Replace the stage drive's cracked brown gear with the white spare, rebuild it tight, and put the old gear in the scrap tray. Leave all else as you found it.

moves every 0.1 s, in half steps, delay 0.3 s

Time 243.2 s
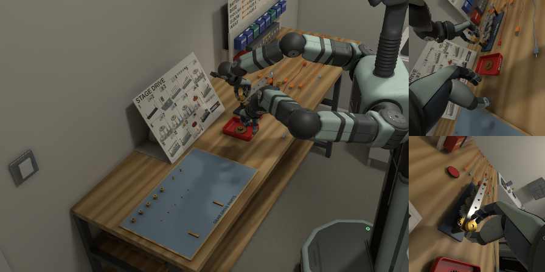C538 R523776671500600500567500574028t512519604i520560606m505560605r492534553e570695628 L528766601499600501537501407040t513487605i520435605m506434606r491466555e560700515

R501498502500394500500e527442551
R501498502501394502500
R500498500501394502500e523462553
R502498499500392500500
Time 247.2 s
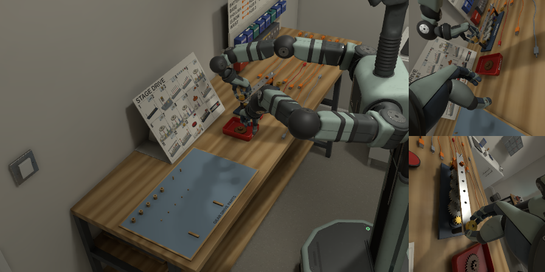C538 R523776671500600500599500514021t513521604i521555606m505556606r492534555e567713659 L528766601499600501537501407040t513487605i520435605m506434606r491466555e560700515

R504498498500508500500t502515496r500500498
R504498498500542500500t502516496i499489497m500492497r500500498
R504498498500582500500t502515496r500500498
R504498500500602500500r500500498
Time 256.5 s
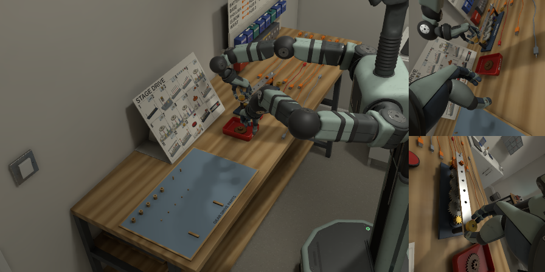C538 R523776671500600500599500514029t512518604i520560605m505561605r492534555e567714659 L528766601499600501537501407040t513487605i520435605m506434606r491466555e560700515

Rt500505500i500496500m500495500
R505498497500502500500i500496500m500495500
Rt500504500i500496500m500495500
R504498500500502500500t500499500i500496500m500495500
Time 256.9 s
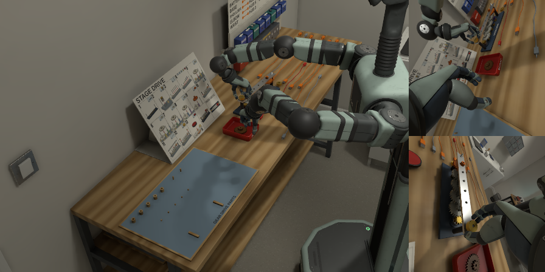C538 R523776671500600500599500515028t512519604i520560605m505560605r492534555e567714659 L527766601499600501537501407040t513487605i520435605m506434606r491466555e560700515

Ri500495500m500500499
R504500498500502500500t501505499i500499500m500497499
R504500498501510502500t501514497i499497499m500494498r500500498
R504500498501548502500t502518495i499494498m499492497
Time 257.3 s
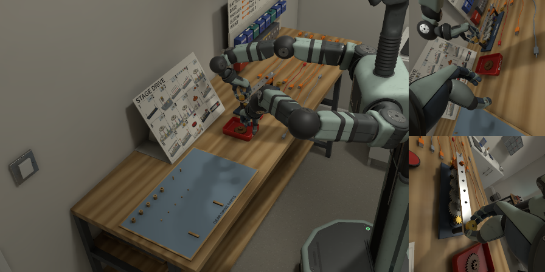C538 R523776671500600500599500513021t512522605i520555605m506556606r492534555e567714659 L528766601499600501537501407040t513487605i520435605m506434606r491466555e560700515

R504498500500588500500t501513496i499495498m499493497r500500497
R504498500500606500500t502513497i499493498m499492497
R504498500500606500500r500500498
R504498500500608500500t502514496i499492498m500491497r500500498
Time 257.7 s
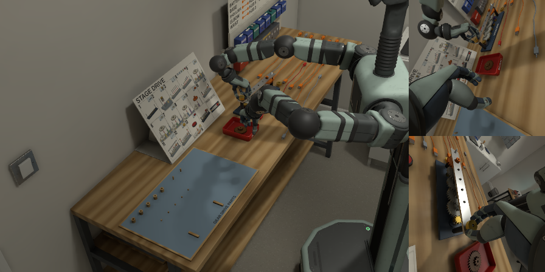C538 R523776671499600501600501498019t512524604i520555606m505555606r492534554e567714661 L527766601499600501537501407040t513487605i520435605m506434606r491466555e560700515

R504498498500610500500t502516495i499491497m500490496r500500498
R504498498500610500500t503518494i499490497m500489496r500500498
R504498498501608502500r500500498
R504498498501608502500m500490496r500501498
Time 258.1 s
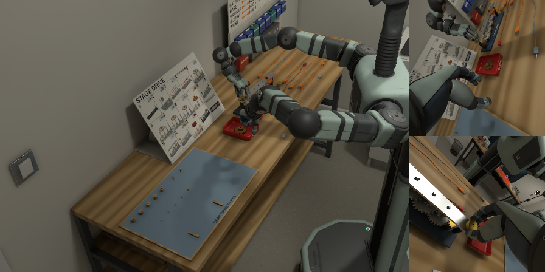C538 R523776671500600501568500427018t512524604i520555605m505555605r492534551e573709672 L528766601499600501537501407040t513487605i520435605m506434606r491466555e560700515

R502498499500608500500e574464558
R502498499500610500500
R504498498501608502500r500501499
R502498499501608502500
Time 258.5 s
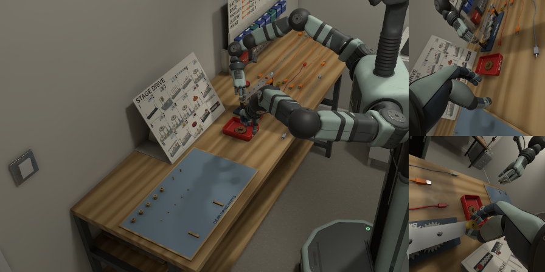C538 R523776671501600501493501400018t512524604i521555605m505555605r492534549e586696685 L528766601499600501537501407040t513487605i520435605m506434606r491466555e560700515

R502498499500608500500
R502498499500610500500
R502498499502610499500e484478476
R502498499502608499500
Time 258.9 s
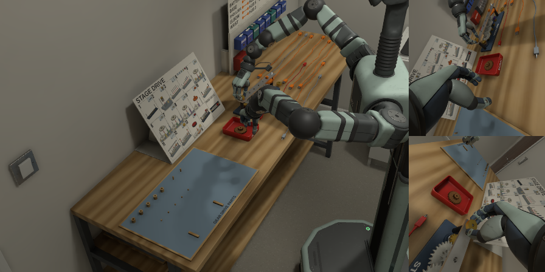C538 R523777671501600500422500437018t512524604i521555605m506555605r492535548e601691695 L528766601499600501537501407040t513487605i520435605m506434606r491466555e560700515

R502498499503606501500
R501498502503604501500
R501498502501606502500
R501498502500610500500
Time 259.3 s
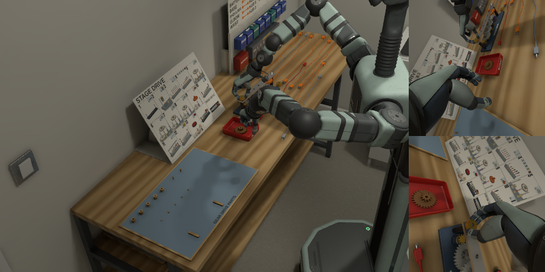C538 R523777671501600499401502513017t512524604i521554605m506555605r492535547e600686690 L528766601499600501537501407040t513487605i520435605m506434606r491466555e560700515

R502498504500612500500t506519494r500501499
R506500504502614499500e433530392
R509500505502612499500e443532381
R509500505502610499500t510519494i498495498m499488495e451544379
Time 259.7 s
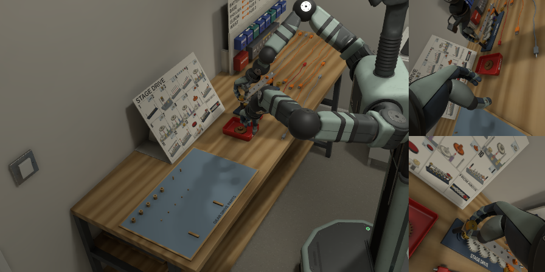C538 R523776671500600499438501578017t510524604i521552605m506555605r492535547e584683671 L527766601499600501537501407040t513487605i520435605m506434606r491466555e560700515

R509500505502608499500e456566390
R506498504500600500500t513519494i497493498m499492497e461586408
R500500504501592502500e468602429
R493500503499588503500t514518494i498491497m499498500e474602455
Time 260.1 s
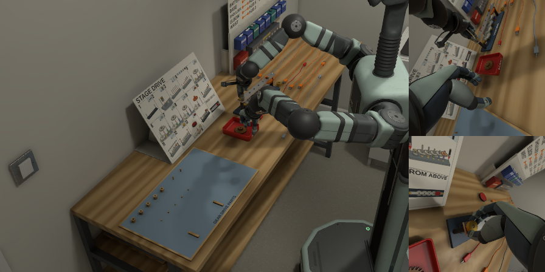C538 R523776671500600500515500599016t507524604i521552605m506553605r492536547e572689647 L527766601499600501537501407040t513487605i520435605m506434606r491466555e560700515

R494498505499596503500e480594494
R499496507500594500500t507515495m500496499e486570531
R504496509501560497500
Rt504511496m500497499
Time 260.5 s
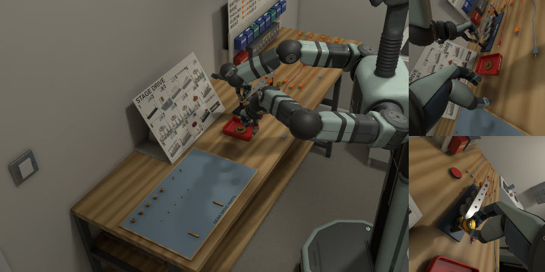C538 R524776670499600500576501565010t507529603i520555605m505548603r492536547e565707632 L528766600499600501537501407040t513487605i520435605m506434606r491466555e560700515

R507494510i500492498m500497499
hold
Rt505507498i500494499
R502496510t504500501i499500500m500503501r500499502
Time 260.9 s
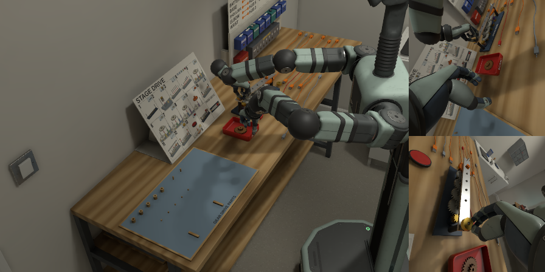C538 R523777670500600501596500527000t509537601i519550604m505545603r492536547e564716636 L527766601499600501537501407040t513487605i520435605m506434606r491466555e560700515

Rt504487503i500509501m500513502r500499504e499494507
Rt504480503i501514500m500518502r500497506
Rt505479503i501513501r500499505
Rt506477503i500507500r500499505
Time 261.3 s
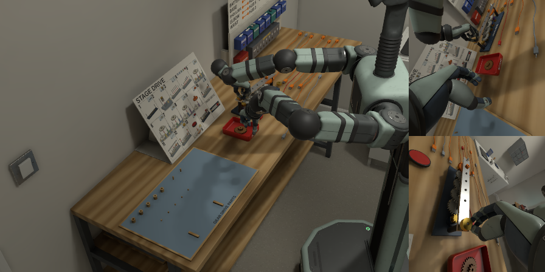C538 R523776669500600501596500527000t509536601i520549605m505545603r492536547e564716636 L528766601499600501537501407040t513487605i520435605m506434606r491466555e560700515

R497492508t507476502
R500474509500494500500t509478501
R510456513498484501500t502496500
R534452535498460501500t499505500
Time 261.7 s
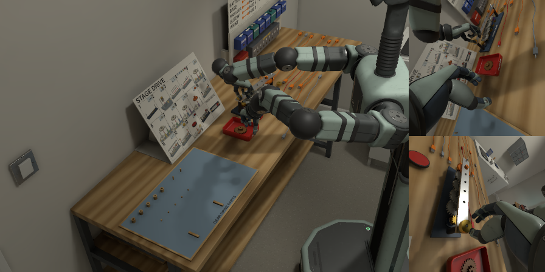C538 R524776670500600501596500527025t508525603i520563605m505563605r492534553e564715636 L528766601499600501537501407040t513487605i520435605m506434606r491466555e560700515

R557462559500440500500t497508500e531390510
R570478577500434500500t498506500e543380539
R574492585500434500500
R572500585500436500500
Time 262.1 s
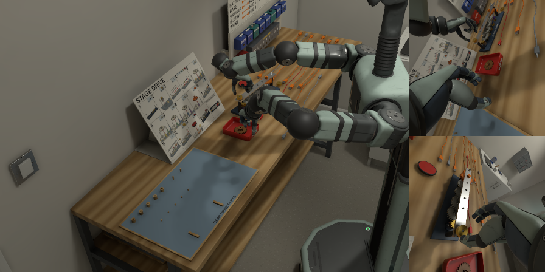C538 R525769674499600500591501540042t515509604i520563605m505563605r492534555e566705635 L527766601500600501537501407040t513487605i520435605m506434606r491466555e560700515

R571500584500436500500
R569500580500438500500
R571498579500438500500
R572498581500438500500
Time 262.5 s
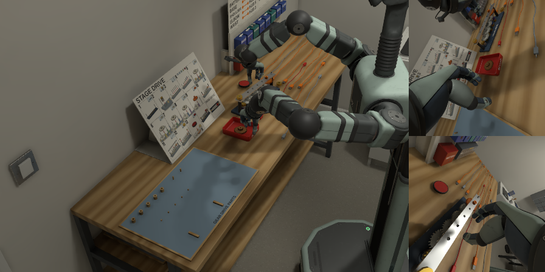C538 R540767691500600500562500578036t513514604i520563605m505563605r492534555e577680646 L528766601499600501537501407040t513487605i520435605m506434606r491466555e560700515

R572498581501438502500
R570498582501438502500
R568504578500436500500
R559530567502430499500
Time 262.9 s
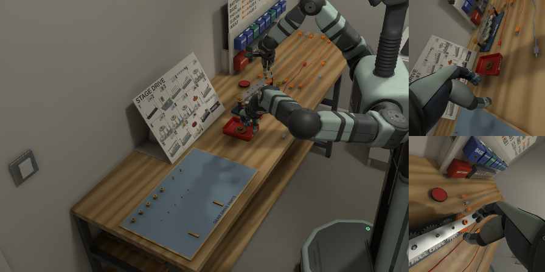C538 R555767709500600499520501598036t513515604i520563605m505563605r492534555e591668658 L528766601499600501537501407040t513487605i520435605m506434606r491466555e560700515

R546560549503426501500e548528586
R525580526501432502500e516546576
R511588510500438500500
R503580501502448499500
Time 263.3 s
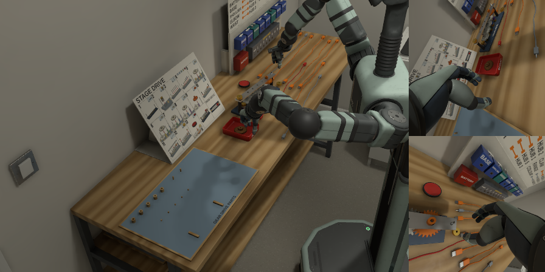C538 R569770725500600499471501596036t513515604i520563605m505563605r492534555e608665674 L528766601499600501537501407040t513487605i520435605m506434606r491466555e560700515

R501564497503460501500
R503534496501478502500
hold
R501496497
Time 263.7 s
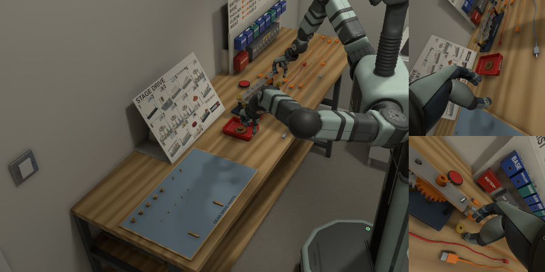C538 R572788729501600500432501573036t513515604i520563605m505563605r492534555e612676690 L527766601499600501537501407040t513487605i520435605m506434606r491466555e560700515

R501498497
R500502500t500501500i500498500m500499500
R499510498t500504500i500495500m500496500
R498518496
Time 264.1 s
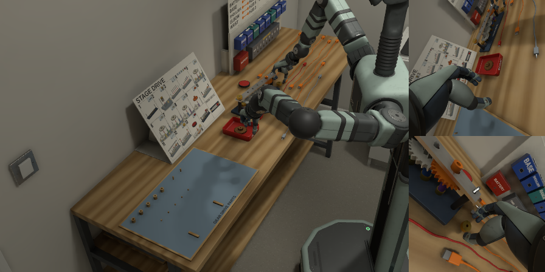C538 R573793729500600500425500566036t513515604i520563605m505563605r492534555e612680694 L528766601499600501537501407040t513487605i520435605m506434606r491466555e560700515

R500520496t500504500i500496500m500496500
R501516497t500504500i500496500m501496500
R501508497500498500500t500504500i500496500m501496500
Rt500504500i500496500m500496500
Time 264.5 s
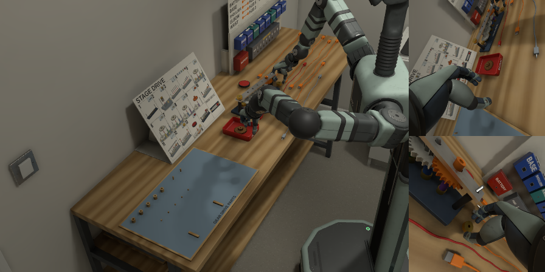C538 R572795729500600500425500566030t513517604i520559605m505560605r492534555e612682695 L528766601499600501537501407040t513487605i520435605m506434606r491466555e560700515

Rt500504500i500495500m500496500
Rt499500500i501500500m499500500
Rt500506498i500497499m500498499
Rt501513496i499495498m500495498r500500498
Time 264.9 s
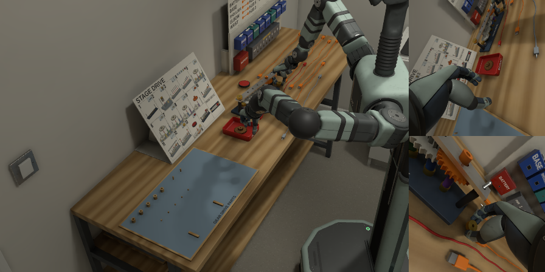C538 R572798729500600500424501566022t513521604i520555605m506556605r492534555e611684696 L528766601499600501537501407040t513487605i520435605m506434606r491466555e560700515

Rt502517495i498492497m500493497
R502494499r500500497
R502476499i499491498m500492498
R503454496m500493498r500500498
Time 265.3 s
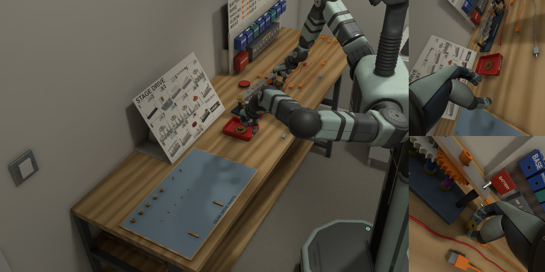C538 R572798729500600500425501566019t512523604i520555605m505555605r492534555e611684696 L528766601499600501537501407040t513487605i520435605m506434606r491466555e560700515

R503432496r500500498
R503418496r500500498e504444452
R502412499e487442435
R501418497500494500500r500500498e478454435
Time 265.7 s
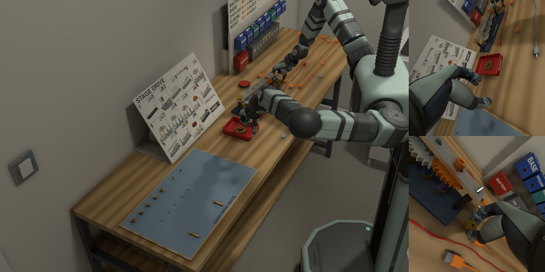C538 R572793729500600500425500566018t513523604i520554605m506554605r492534552e612680694 L527766601499600500537501407040t513487605i520435605m506434606r491466555e560700515

R497432495500468500500e486474460
R495450494500440500500e493496490
R493470494500422500500r500501499e501516520
R495484494500414500500e511530541
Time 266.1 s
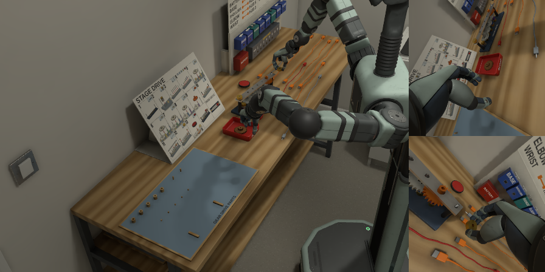C538 R572775729500600500423500564018t513523604i520554605m506554605r492534550e611668681 L528766601499600501537501407040t513487605i520435605m506434606r491466555e560700515

R494490492498412501500
R493494490498410501500t503515496r500501499
R492496488500412500500
R492496488501412502500
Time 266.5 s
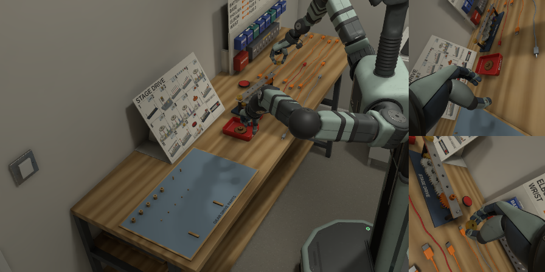C538 R570768728501600500401501517018t513523604i520554605m506554605r492535548e611670683 L528766601499600501537501407040t513487605i520435605m506434606r491466555e560700515

R492496488498410501500
R493498490500412500500
R494498492500412500500
R493498490500410500500e505586542
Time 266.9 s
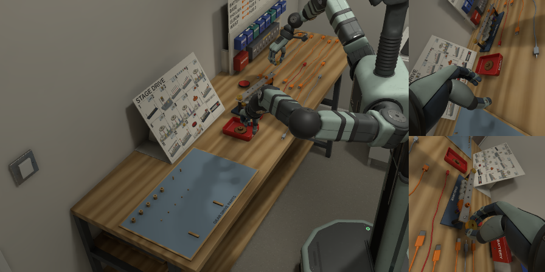C538 R568767726500600500413501451018t514523604i520554606m506554605r492536547e613680694 L528766601499600501537501407040t513487605i520435605m506434606r491466555e560700515

R496496491500412500500e499578529
R496494491500412500500e479560512
R495496489500412500500
R493498486500412500500
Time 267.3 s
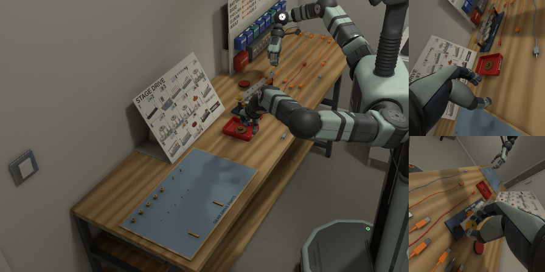C538 R566768724500600500462500407018t514523604i520554606m506554605r492536547e614697704 L528766601499600501537501407040t513487605i520435605m506434606r491466555e560700515

R493500486500412500500e440506471
R494500487500410500500e437488461
R494500487500408500500e436482455
R494504487500416500500e439482451
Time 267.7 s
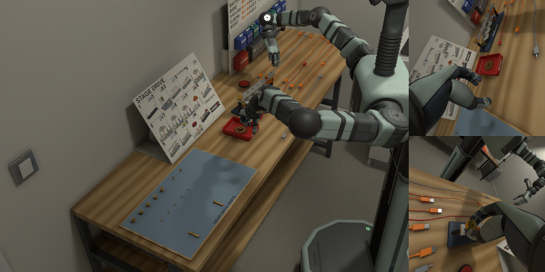C538 R564767723500600500526500404018t514523604i520554606m506554605r492536547e607706704 L528766601499600501537501407040t513487605i520435605m506434606r491466555e560700515

R496516491501442502500e453494462
R500524496501468502500
R504516498500488500500
hold
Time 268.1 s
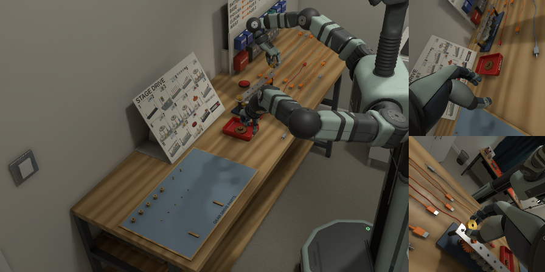C538 R562768721501600500580499440018t514523604i520554606m506554605r492536547e594703695 L527766601499600501537501407040t513487605i520435605m506434606r491466555e560700515

hold
hold
hold
Rt500515496i498491497r500501499
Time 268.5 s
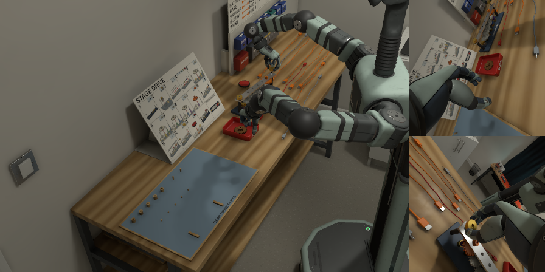C538 R562772721500600500588500452018t514523604i520554606m506554605r492536547e591704692 L528766601499600500537501407040t513487605i520435605m506434606r491466555e560700515

R502498495
hold
hold
hold
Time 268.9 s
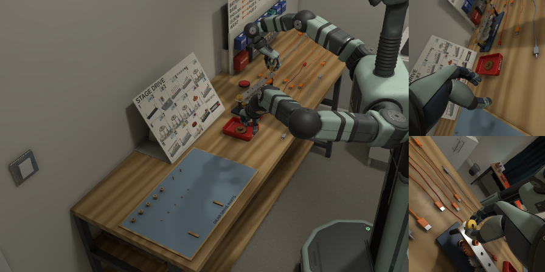C538 R562772721500600500588500452018t514523604i520554606m506554605r492536547e591704692 L527766601499600501537501407040t513487605i520435605m506434606r491466555e560700515

R502500495503500501500
R502504495505500502500
R502508495
R503508496
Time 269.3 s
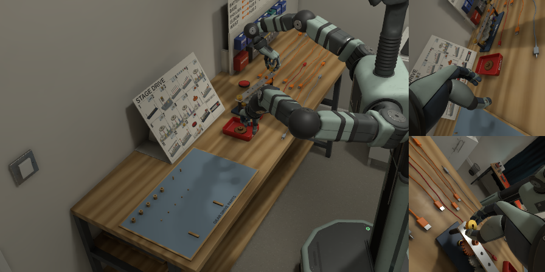C538 R561772721500600500588500452018t513523604i520554605m506554605r492537546e591703692 L528766601499600501537501407040t513487605i520435605m506434606r491466555e560700515

R503506496
hold
Rt502516495
hold
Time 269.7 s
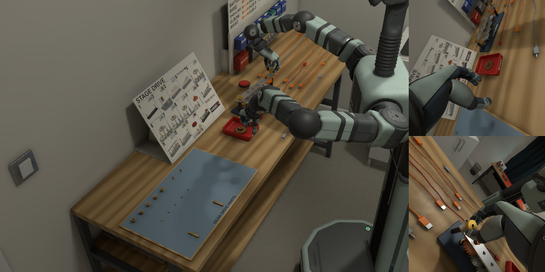C538 R561774720500600502588501452018t513523604i520554605m506554605r492537546e590704691 L527766601499600501537501407040t513487605i520435605m506434606r491466555e560700515

hold
R503502496
R503506496500506500500
R503506496500542500500
R504502498500582500500
R504498498498602501500
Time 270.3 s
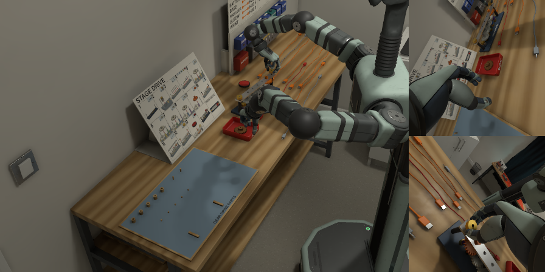C538 R561774720500600502588501452018t513523604i520554605m506554605r492537546e589704691 L528766601499600501537501407040t513487605i520435605m506434606r491466555e560700515

R504496498498606501500
R503496496500606500500
R503498496501606502500
R503498496501604502500
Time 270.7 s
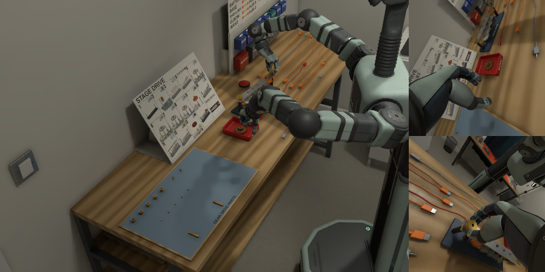C538 R561775720501600502553501415018t513523604i520554605m506554605r492537546e597704697 L528766601499600501537501407040t513487605i520435605m506434606r491466555e560700515

R503496496499604503500t503515496
R501496497499606503500
R501498497500606500500
R503498496502604499500e531442476
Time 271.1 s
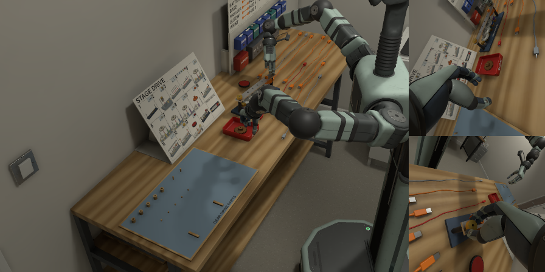C538 R561776720501600501477501403018t512523604i520554605m506554605r492537546e611696702 L528766601499600501537501407040t513487605i520435605m506434606r491466555e560700515

R503498496502604499500e494438459
R503498496500604500500e459440442
R501498497500604500500e439448432
R501498497500606500500e437454428
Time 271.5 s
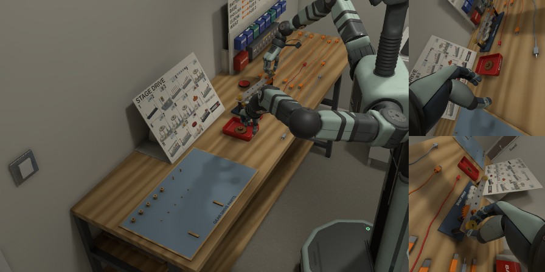C538 R561776720501600500415501447018t512523604i520554605m506554605r492537546e622684700 L528766601499600501537501407040t513487605i520435605m506434606r491466555e560700515

R503498496502604499500t504516495
R503500496502604499500
R503500496502600499500
R502500495502602499500
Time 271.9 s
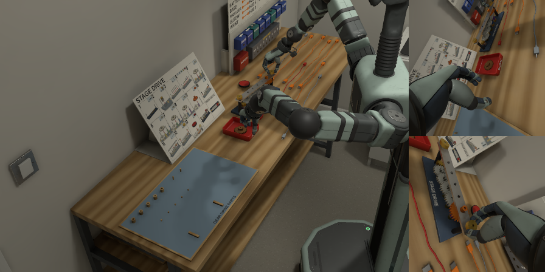C538 R561776720501600499403501523018t512523604i520554605m506554605r492537546e613671686 L527766601499600501537501407040t513487605i520435605m506434606r491466555e560700515

R500500496500604500500
R501500497500604500500
R501498497499608498500
R501498497502606499500
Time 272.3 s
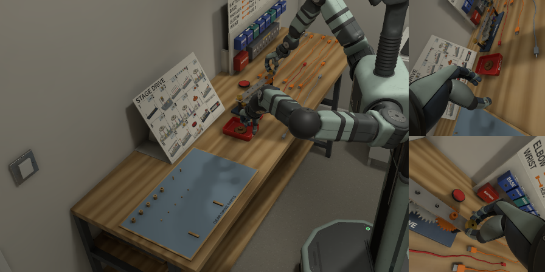C538 R561776720500600500446500584018t514524604i520555605m506554605r492537546e599668670 L528766601499600500537501407040t513487605i520435605m506434606r491466555e560700515

R501498497502608499500
R502498499500606500500
R502498499500606500500t501515496i498490497
R502498499500606500500
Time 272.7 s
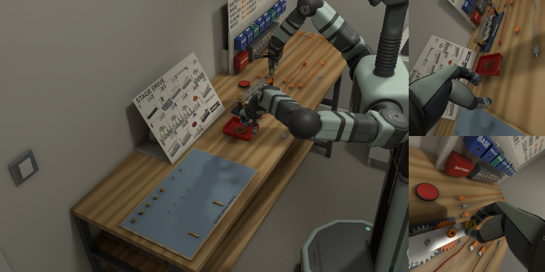C538 R561775720500600500521500598018t514524604i520555605m506554605r492537546e587674660 L527766601499600501537501407040t513487605i520435605m506434606r491466555e560700515

R502498499500606500500
R503498496500606500500
R503498496500604500500
R503498496500604500500
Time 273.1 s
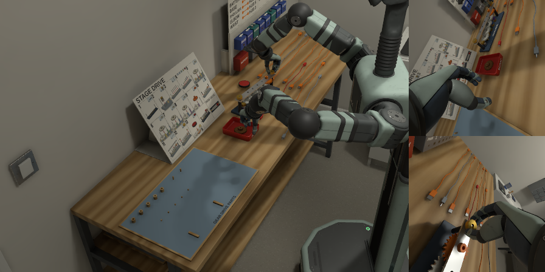C538 R561775720500600500585500553018t513523604i519554605m506554605r492537546e579685664 L527766601499600501537501407040t513487605i520435605m506434606r491466555e560700515

R503498496498604501500
R503498496499604503500e521552559
R504498498500604500500e537526564
R503498496500604500500e546510564
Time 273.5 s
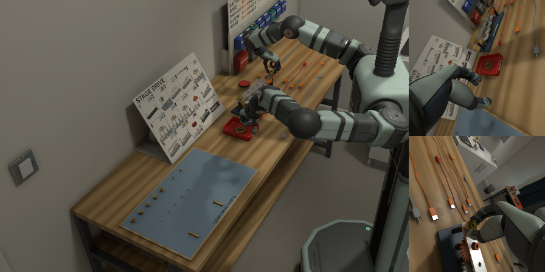C538 R561775720500600501597500477018t513523604i519554605m506554605r492537546e575701673 L527766601499600501537501407040t513487605i520435605m506434606r491466555e560700515

R503498496500600500500
R503498496498566501500
hold
R503498496500504500500
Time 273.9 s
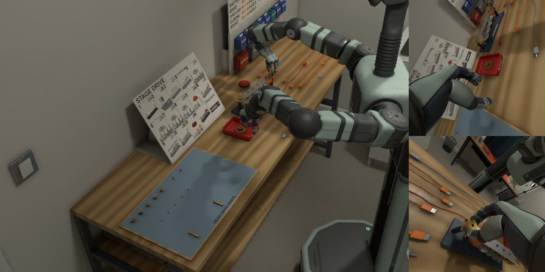C538 R561776720500600501553501415018t513523605i519554605m506554605r492537546e583707686 L528766601499600501537501407040t513487605i520435605m506434606r491466555e560700515

hold
Rt502513496i499493497m499495498
Rt500505499i500497499m500498499
R503498496501498502500t500499500i500501500m500501500
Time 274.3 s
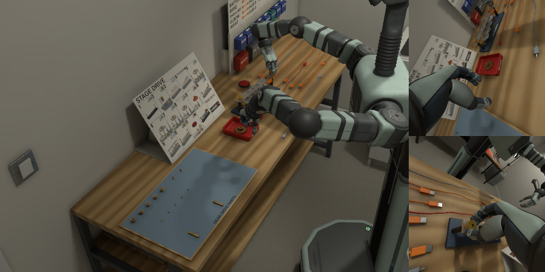C538 R561776720500600500526500403018t513523605i519554605m506554605r492537546e586709690 L528766601499600501537501407040t513487605i520435605m506434606r491466555e560700515

R503498496501496502500
R503498496500492500500t500499500i500501500m500501500
R503498496500458500500m500501500
R503498496500418500500t500498500i500503500m500503500
R501496497500398500500t500496500i499504500m500504500
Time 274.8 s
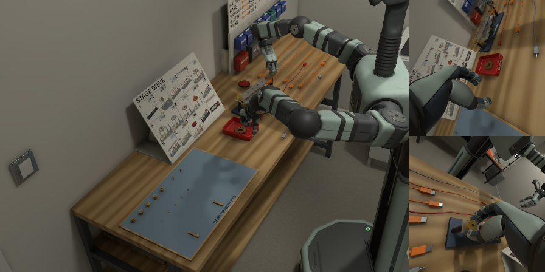C538 R561776720500600500527501404021t513522605i520556605m505555605r492537546e586708690 L528766601499600501537501407040t513487605i520435605m506434606r491466555e560700515

R503498496502396499500
R503498496503394501500t500498500i500502500r500499504
R503496496501396502500m500501500r500497505
R504496498500396500500i501500500r500498506
